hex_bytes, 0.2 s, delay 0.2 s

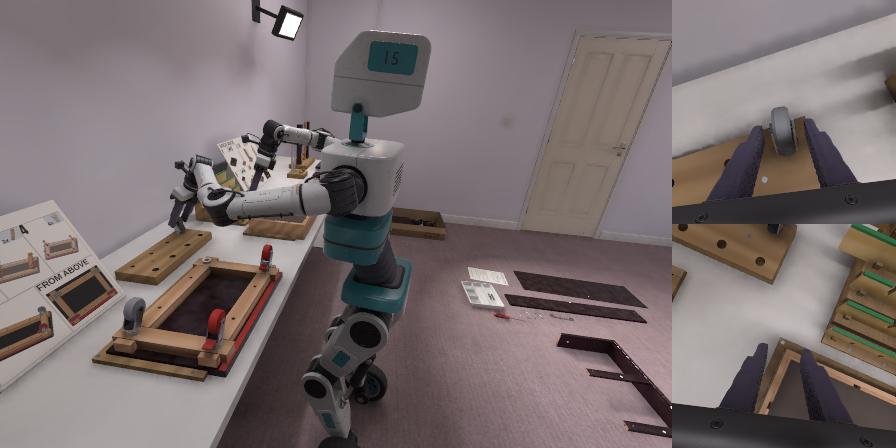R -301 400 1194, -34 94 -5, -13 0 99, 40. L -553 492 1116, -47 87 16, 33 0 95, 49. Base. Camera 569, 2 39 92, 100 -6 0

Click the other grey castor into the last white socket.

800800800800800800B0A7F6802814800800800EEB800800800
